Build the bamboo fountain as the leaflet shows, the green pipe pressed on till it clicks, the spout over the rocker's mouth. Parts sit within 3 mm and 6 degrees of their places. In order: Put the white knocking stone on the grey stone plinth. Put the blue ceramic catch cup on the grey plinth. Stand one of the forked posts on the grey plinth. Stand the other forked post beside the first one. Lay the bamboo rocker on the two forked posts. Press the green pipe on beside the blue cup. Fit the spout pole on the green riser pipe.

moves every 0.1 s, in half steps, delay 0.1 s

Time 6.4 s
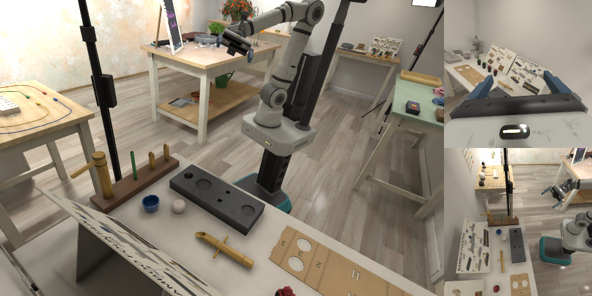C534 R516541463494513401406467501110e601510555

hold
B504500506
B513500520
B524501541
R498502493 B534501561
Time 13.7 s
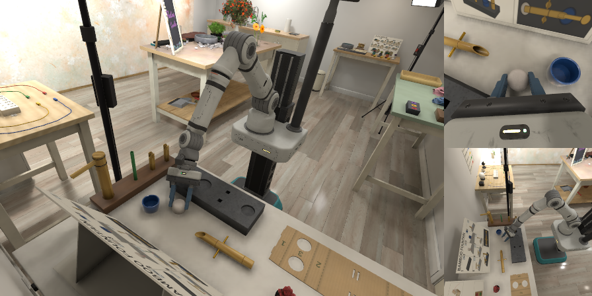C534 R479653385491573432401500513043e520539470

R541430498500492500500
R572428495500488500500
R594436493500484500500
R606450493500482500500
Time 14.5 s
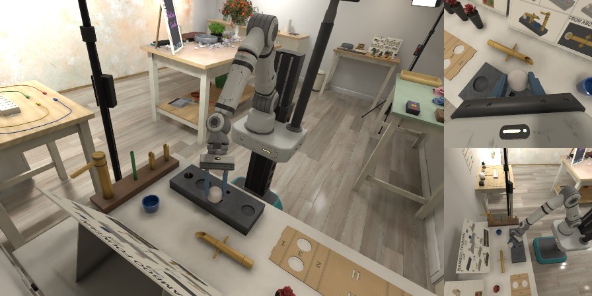C534 R514633382506572431400501492043e540523478

R619498493500480500500
R606506495500480500500
R586516496500482500500
R549524498500488500500
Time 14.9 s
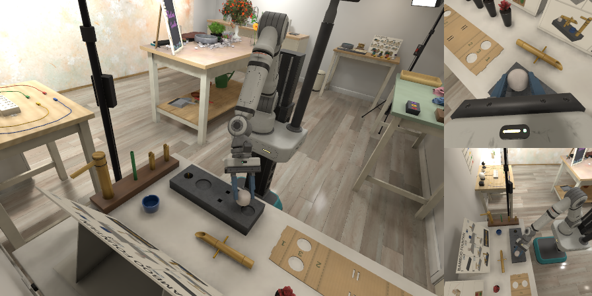C534 R536634381514573433402500479043e548522477

R520524498
R502516501
hold
hold
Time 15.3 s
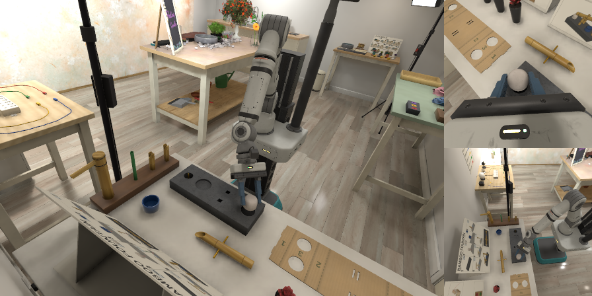C534 R538638381516573433403500477043e548524475

hold
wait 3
R499500502
R499504502
R499508502
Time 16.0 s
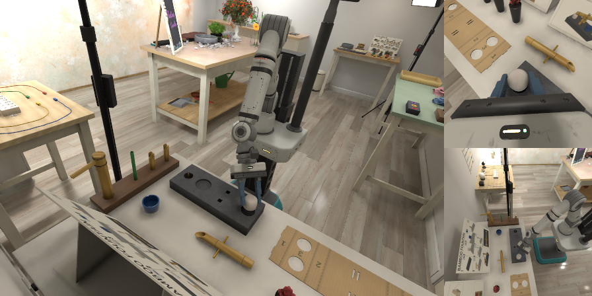C534 R538638381516573433403500477043e548524475

R500510500
R499510502
R499508502500498500500
R499510502
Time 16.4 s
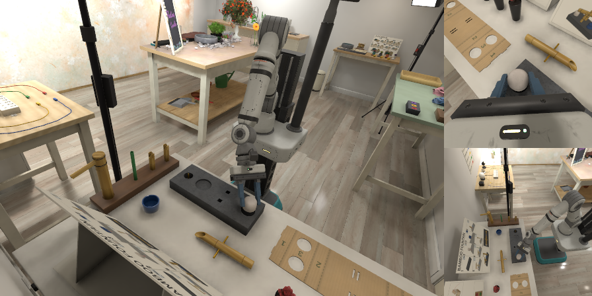C534 R538640381516573433403500477043e547525473

R499510502
R501510503
R501510503
R500510500
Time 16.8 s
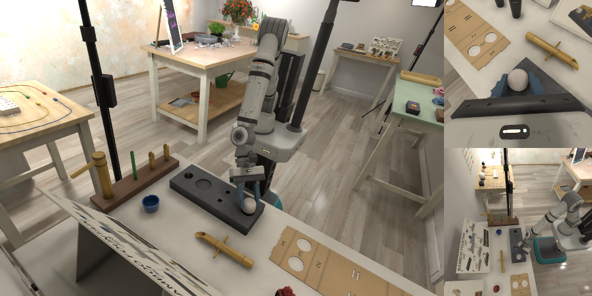C534 R538643381516573433403500476043e547526472

R500510500
R500510500
R501510503
R500510500
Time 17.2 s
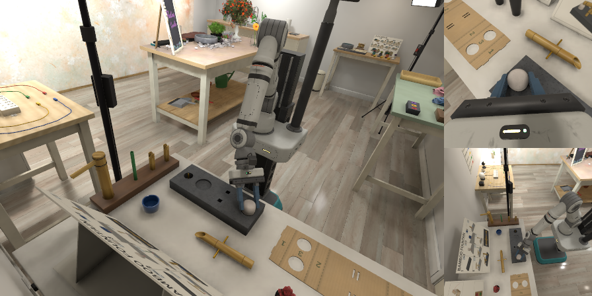C534 R538645381516573433403500477043e546527470

R500510500
hold
R499504502
hold
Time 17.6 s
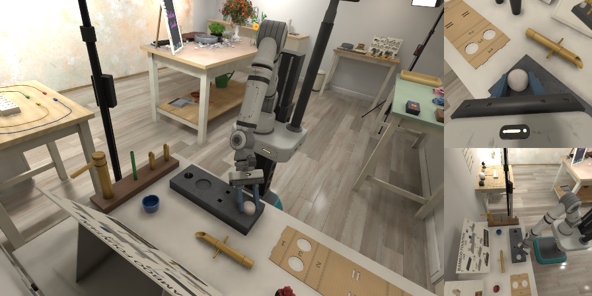C534 R538646381516572433403500476043e546528470

hold
R500498500500500500500
hold
R500500500
hold
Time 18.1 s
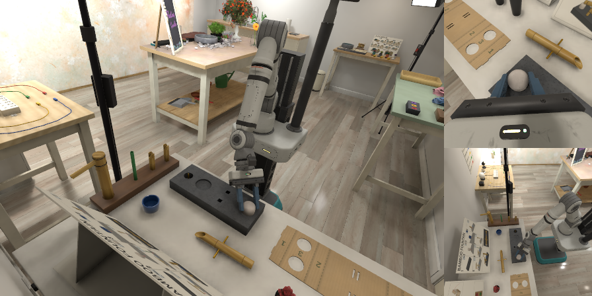C534 R538645381517572433403500476043e546527470

hold
R500504500502500501515
hold
hold
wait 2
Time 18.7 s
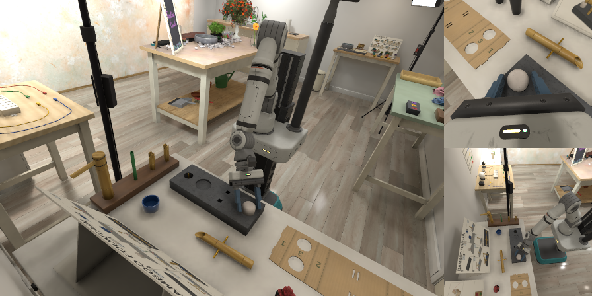C534 R538646381516573433403500476058e546528470

hold
R499498502500500500526
R498490506
R495476513
R486450523500502500500
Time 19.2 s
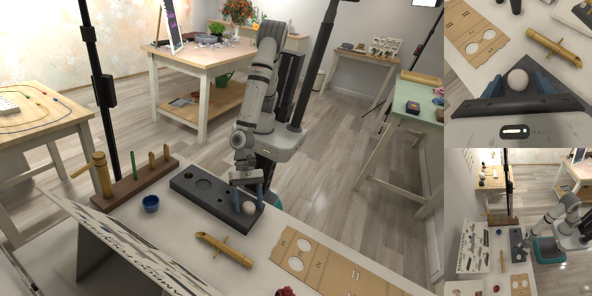C534 R538645382516573433403500476080e546526472

R469434527500506500500
R432452525500516500500
R397486517500526500500
R376512509500532500500
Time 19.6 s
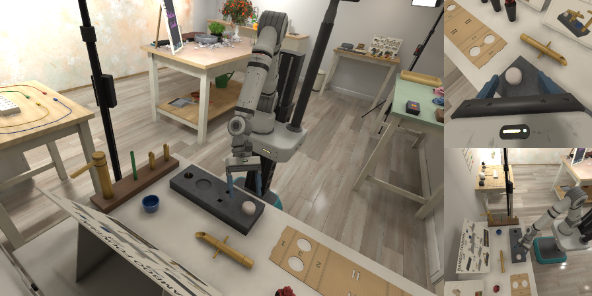C534 R529635387511572432401500483084e544522480

R374516509500532500500
R376516509502532501500
R374516509502532501500
R374518509500532500500
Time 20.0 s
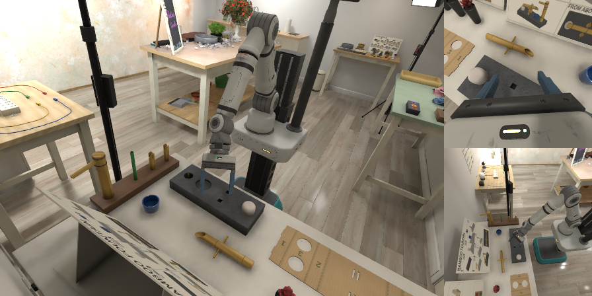C534 R503638389497573432400501506084e535525479

R375516511500532500500
R375516511500532500500
R376516509499532502500
R385516508499530502500
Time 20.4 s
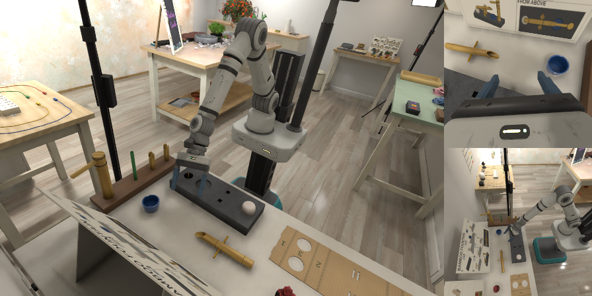C534 R478642391482573434404501527084e525531477

R399512509502526501500
R423508507502520501500
R447504505499514502500
R474502501499508502500
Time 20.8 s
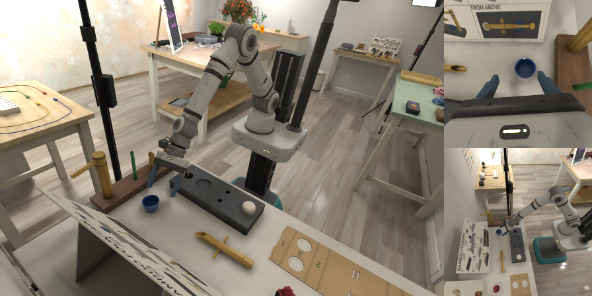C534 R459644393472573438409501542084e519535476

hold
hold
hold
hold
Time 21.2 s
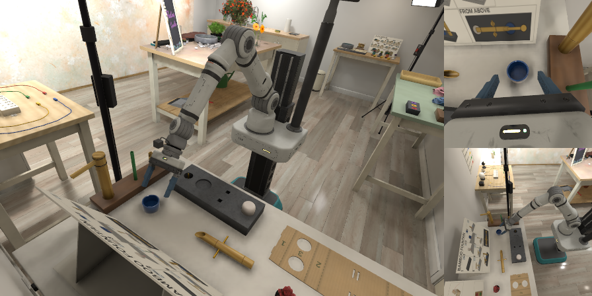C534 R457644393470573439410500545084e518535476

R496510492500500500492
R491520482
R488534475
R485538471
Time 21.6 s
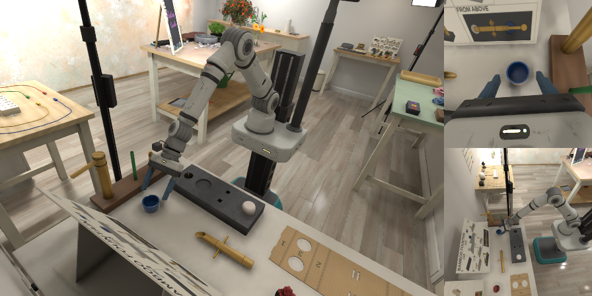C534 R456648390470573439410500545076e517539473

R488536475
R490528480497500501500
R495514490
hold
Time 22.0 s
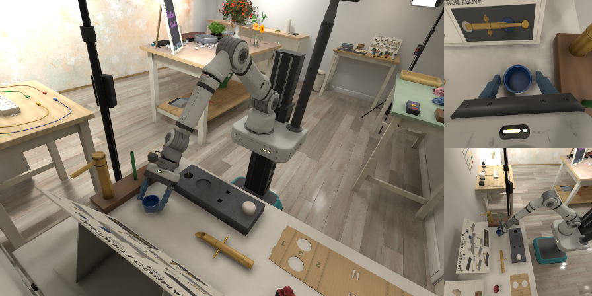C534 R454654386469572438411500545076e514544469

R500498500
hold
hold
R500500500500500500470
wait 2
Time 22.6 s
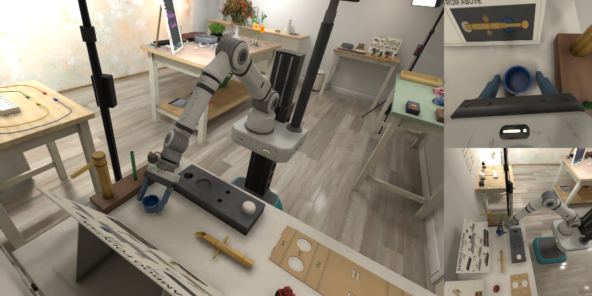C534 R454654385469572438410500545068e514544469

hold
hold
hold
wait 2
R502492501
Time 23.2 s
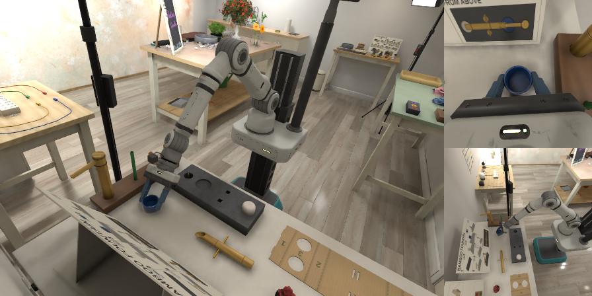C534 R454654385469572438410500545057e514544469

R502482501
R507464505500498500500
R516448508500494500500
R540438520500486500500
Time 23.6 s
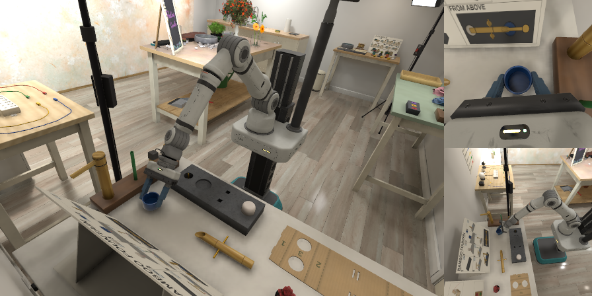C534 R455648386471572438410500543057e516540471

R563438531500480500500
R583450542500474500500
R592462547500472500500
R595478548501470498500
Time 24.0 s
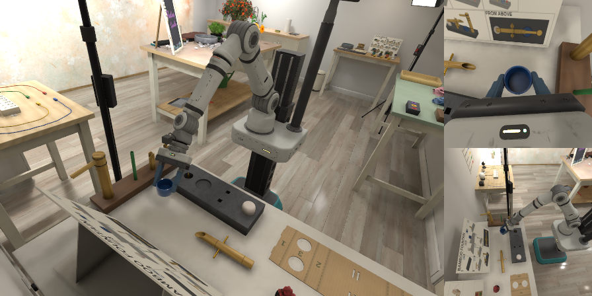C534 R470638394480572434404500528057e524529480

R599488550501470498500
R599496550500470500500
R597500549500470500500
R583508542500472500500
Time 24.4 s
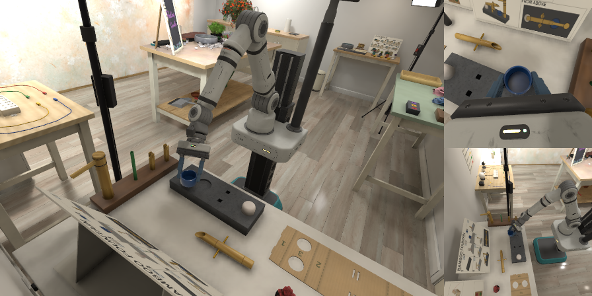C534 R490636403494572431400499508057e531522487

R561518532501474498500
R534526518
R513526507500492500500
R504516501
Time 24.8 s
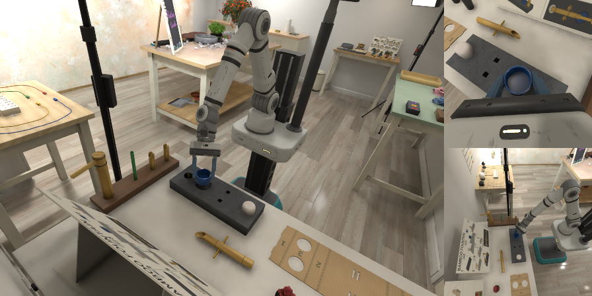C534 R498640408502572431400500496057e531522487

hold
R500500500
hold
hold
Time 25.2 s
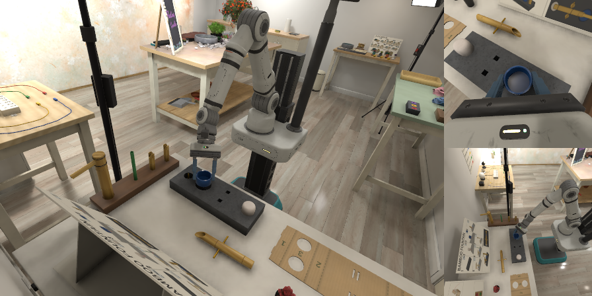C534 R498641408502572431400499496057e531522487

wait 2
R500500500
R502504501
R502510501501502498500
R502512501
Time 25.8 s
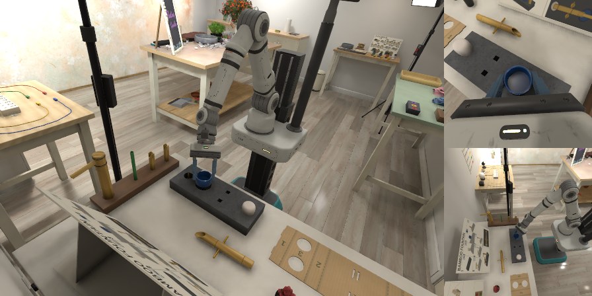C534 R498642408502572431400500496057e530523486

R500512500
R502510501
R502510501
R500512500
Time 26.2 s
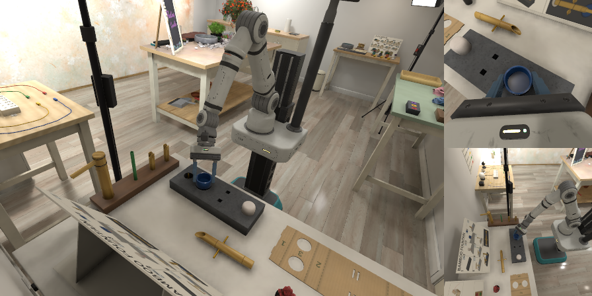C534 R498644408502573431400500497057e529524485

R500512500
R500510500
R500506500
hold
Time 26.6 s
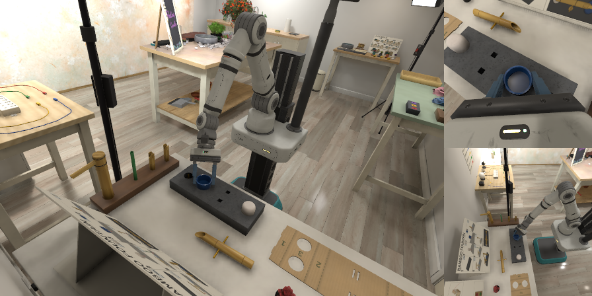C534 R498646408502572431400500497057e528525484

hold
R500500500500500500500
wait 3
R500500500500500500513
hold
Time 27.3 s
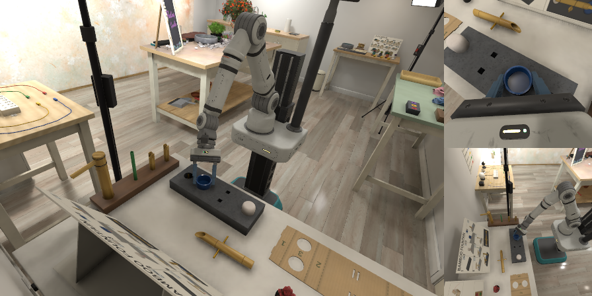C534 R498646408502572431400500497057e528525484

hold
hold
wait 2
R501490504500500500508
R500476511
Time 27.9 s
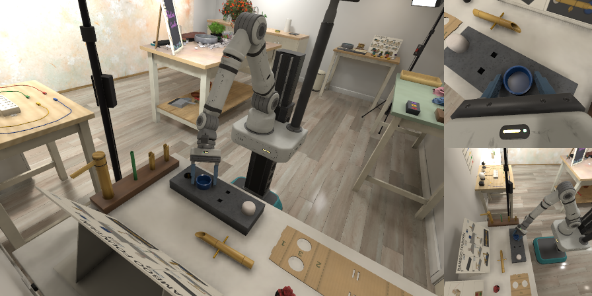C534 R498646408502572431400500497070e528525484

R496450522
R491430533
R474418544
R457418551
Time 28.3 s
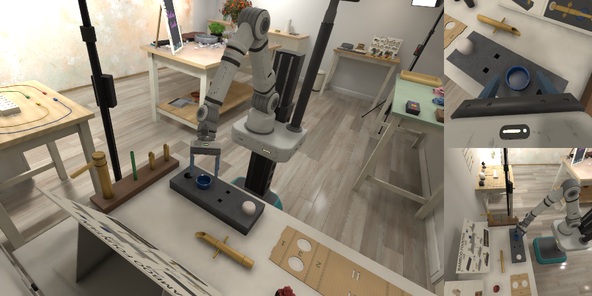C534 R497636413502572431400500497078e534518494

R437428558501498498500
R429442564
R420458570
R420470571
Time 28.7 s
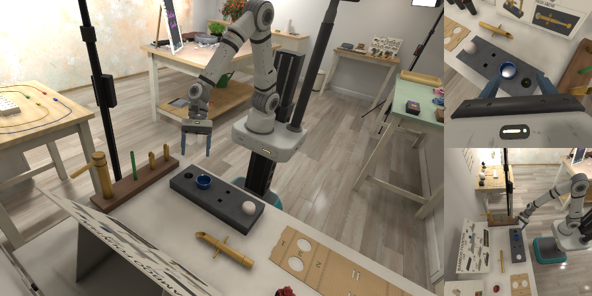C534 R485622425503572431400501496078e535514505

R417486575
R417502575
R420526571500498500500
R427546563
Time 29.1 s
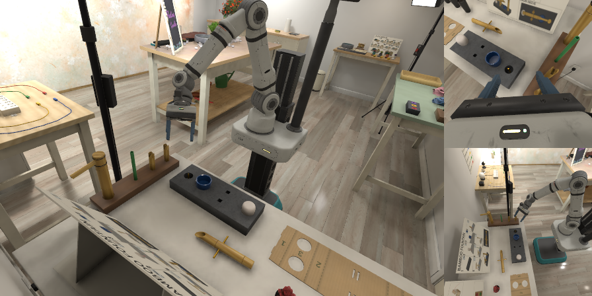C534 R468620440504572431400501496078e526517510

R444566550
R463572534
R481560519
R491540507502500501500
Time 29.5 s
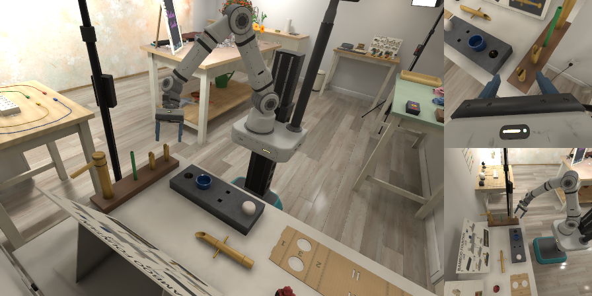C534 R458633449504572431400501495078e514523510

R497520503
hold
hold
hold
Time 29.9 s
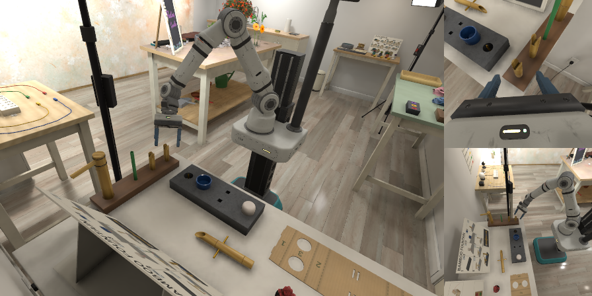C534 R457637450504573431400501495078e512525509

hold
R501508490500500500462
R501518479
R502532469499498502500
R502538465
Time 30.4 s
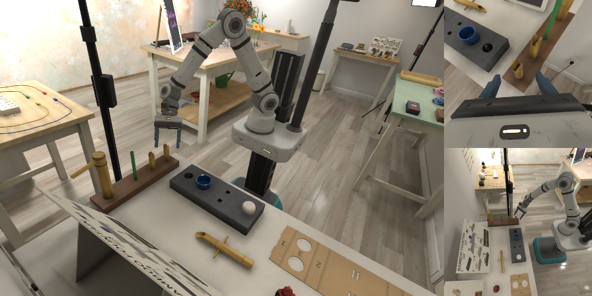C534 R457639447504573432400501495067e510526507

R503534467
R502524475
R500512487
hold
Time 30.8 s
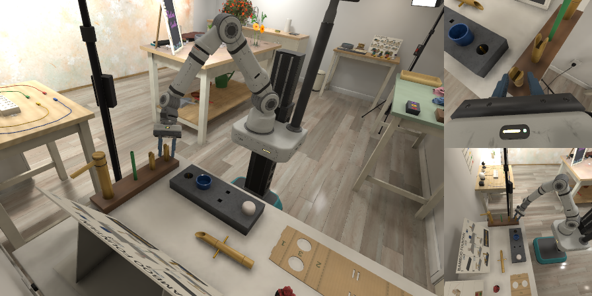C534 R458645441504573431400500494040e507530503

R500500500
hold
hold
hold
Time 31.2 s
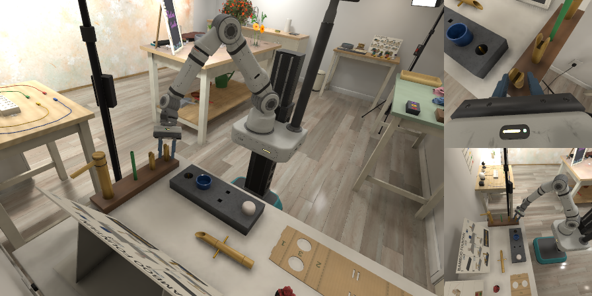C534 R458645441504573431400500494040e507530503

R500500500500500500470
hold
hold
hold
hold
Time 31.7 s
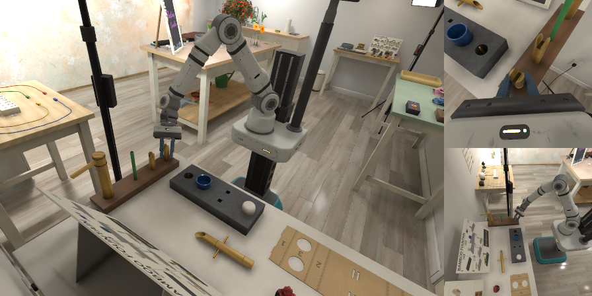C534 R458645441504573431400500494023e507530503

hold
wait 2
R500486500
R500472500
R506450496
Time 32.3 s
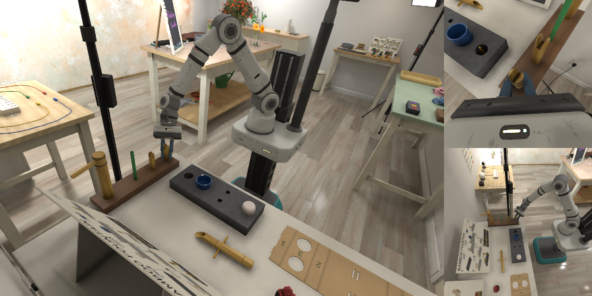C534 R458644441504572431400500494020e508528503

R515436486
R536434464
R560444445
R576460429
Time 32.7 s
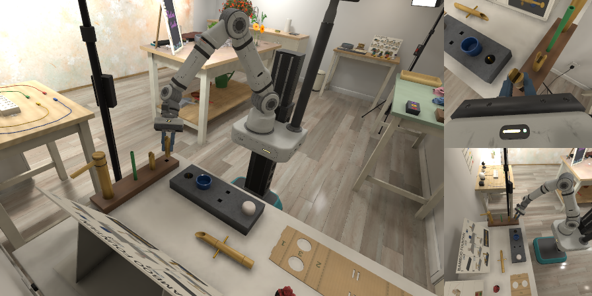C534 R462632436504573431400500494020e519522503

R582470425
R582480423
R582488423500498500500
R584494424
